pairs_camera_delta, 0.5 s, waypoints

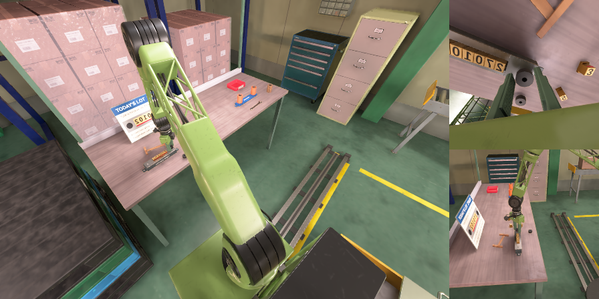R -353 -11 1158, 0 68 73, 10 -73 68, 37. Base. Camera 886, 0 -68 -73

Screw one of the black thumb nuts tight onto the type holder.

position x=-1 y=+1 z=+0 rotation rx=+0.0 ry=-31.7 rz=-34.2 | base forward=+0 left=+0 turn_left=+0.0
